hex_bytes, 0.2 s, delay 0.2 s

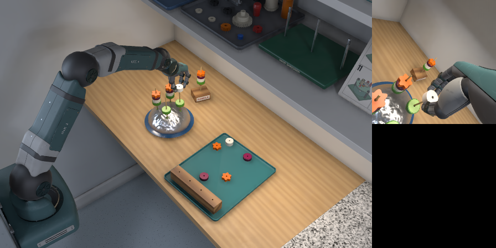R -35 1120 1360, 1 100 2, 62 -2 79, 23, tips 15 26 124, 21 63 126, 4 65 126. Camera 1316, 0 70 72, 100 1 0

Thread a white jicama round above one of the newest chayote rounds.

8057FF95C800800800EC6800800800800800800800800800
